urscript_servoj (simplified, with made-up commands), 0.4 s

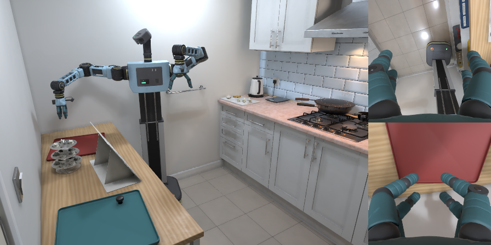R joints 78 124 -93 98 -86 76 146, 196 -643 235, 0 -1 -100, 99 12 0, 34, tips 18 -25 131, 19 25 131, -19 25 131, -19 -25 131. L joints 122 32 -105 79 -64 98 -45, 514 161 458, 0 0 -100, 0 -100 0, 112, tips 19 66 131, 19 -66 131, -19 -66 131, -19 66 131. Torso joints 873. Base. Camera 2049 -121 760, -93 18 -33, 20 98 -3
right: servoj([1.3624, 2.1628, -1.6229, 1.7029, -1.4929, 1.3287, 2.5550])
right: rq_move(178)
right: set_thumb([0.018, -0.025, 0.131])
right: set_index([0.019, 0.025, 0.131])
right: set_middle([-0.019, 0.025, 0.131])
right: set_ring([-0.019, -0.025, 0.131])
left: servoj([2.1343, 0.5572, -1.8391, 1.3802, -1.1145, 1.7059, -0.7811])
left: rq_move(0)
left: set_thumb([0.019, 0.066, 0.131])
left: set_index([0.019, -0.066, 0.131])
left: set_middle([-0.019, -0.066, 0.131])
left: set_ring([-0.019, 0.066, 0.131])
set_torso([0.873])
set_base([0.000, 0.000, 0.0000])

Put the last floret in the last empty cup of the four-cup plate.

right: servoj([1.3320, 2.3423, -1.8946, 2.1208, -1.6980, 1.0609, 2.0509])
right: set_thumb([0.018, -0.024, 0.131])
left: servoj([2.1351, 0.5528, -1.8382, 1.3736, -1.1137, 1.7082, -0.7828])
set_torso([0.871])
set_base([0.000, 0.000, 0.0001])
